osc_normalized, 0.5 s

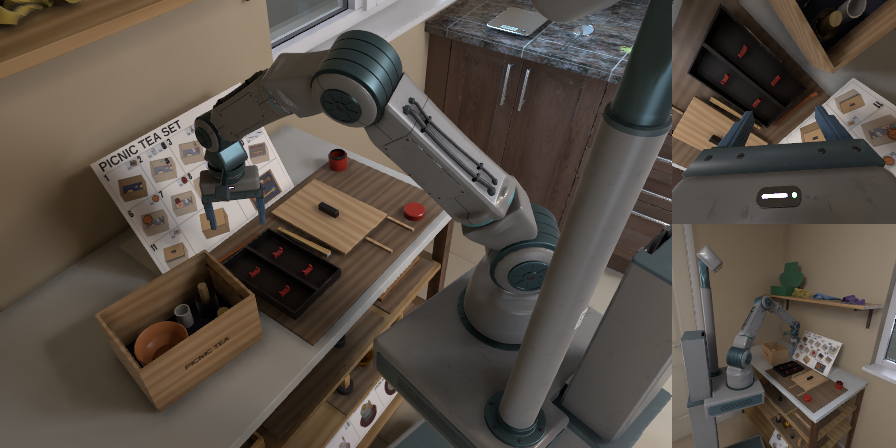R 549 253 157, 2 0 -100, 50 86 1, 89. Base. Camera -226 583 892, 59 -44 -68, -62 -78 -3

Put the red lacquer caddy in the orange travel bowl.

[0.281, -0.667, -0.076, -0.006, 0.003, 0.260, -0.43, 0.000, 0.000, 0.000]
